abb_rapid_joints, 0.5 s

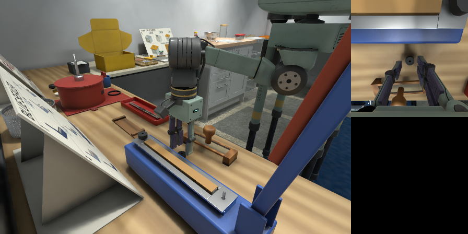R joints 64 101 -80 110 -76 96 45, 679 -63 846, 0 0 -100, 4 -100 0, 38. Torso joints 554. Base. Camera 979 268 1161, -57 -69 -46, -77 64 0
MoveAbsJ [64.0,100.8,-79.5,109.7,-76.3,96.1,45.2], vmax, fine, tool0;
g_MoveTo 37.7;
Set_torso [554.0];
Set_base [0.0,0.0,0.0];

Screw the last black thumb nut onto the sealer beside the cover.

MoveAbsJ [64.1,100.1,-80.4,110.0,-77.3,95.5,44.6], vmax, fine, tool0;
Set_base [0.1,-0.1,0.0];
